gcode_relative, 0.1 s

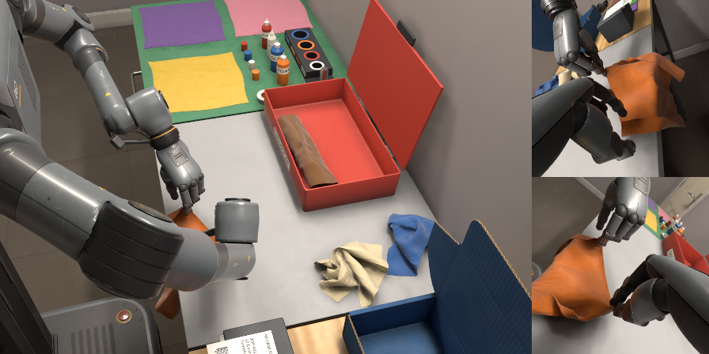R 430 -143 46, 1 0 -100, 17 98 0, 0, tips 13 41 123, 24 49 124, 6 45 63, -14 43 56. L 360 -1 38, -1 1 -100, -46 89 1, 23, tips 16 -19 124, 26 -73 125, 6 -44 75, -13 -40 67. Base. Camera 300 -844 971, 20 67 -72, 96 -28 1

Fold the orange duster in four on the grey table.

T2 G91 G1 X0.1 Y-0.1 Z-4.4
